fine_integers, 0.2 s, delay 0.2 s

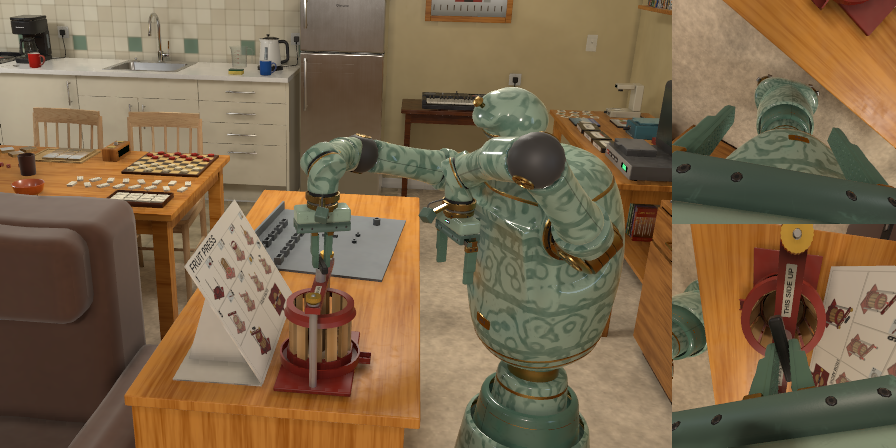R 563 1 244, 1 0 -100, 100 -9 1, 13. L 288 73 226, 0 0 -100, 0 -100 0, 110. Base. Camera 977 1298 832, -30 -89 -35, -95 32 2
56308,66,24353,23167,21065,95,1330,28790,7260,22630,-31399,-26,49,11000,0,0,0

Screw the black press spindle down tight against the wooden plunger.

56363,68,24295,25861,17650,181,0,28769,7277,22639,-31398,-26,42,11000,-2,2,0
